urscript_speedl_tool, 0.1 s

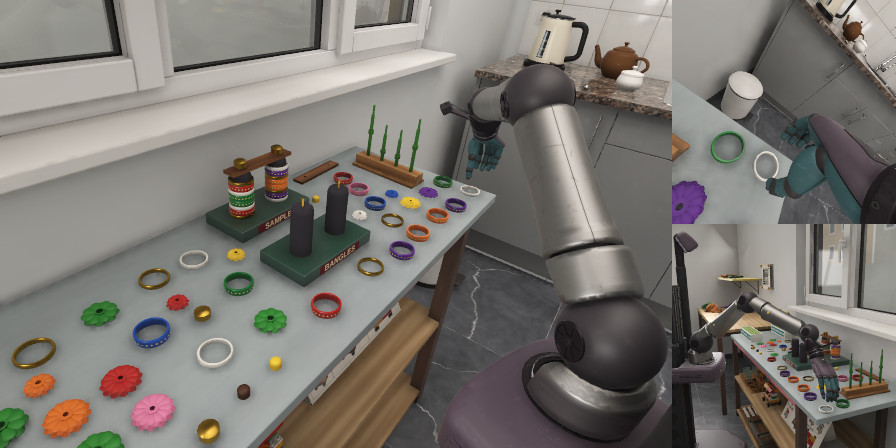R 418 468 1082, 0 100 1, 57 -1 82, 63, tips 15 8 124, 21 86 126, 4 86 125, -12 87 122, -26 84 111. Base. Camera 536, 4 53 85, 100 -8 0

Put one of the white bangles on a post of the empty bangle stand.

speedl(in_tool([0.000, 0.000, 0.038, 0.00, 0.00, 0.00]), a=5)
rq_move(85)
set_thumb([0.000, 0.000, 0.000])
set_index([0.000, 0.000, 0.000])
set_middle([0.000, 0.000, 0.000])
set_ring([0.000, 0.000, 0.000])
set_little([0.000, 0.000, 0.000])
set_base([0.000, 0.000, 0.00])
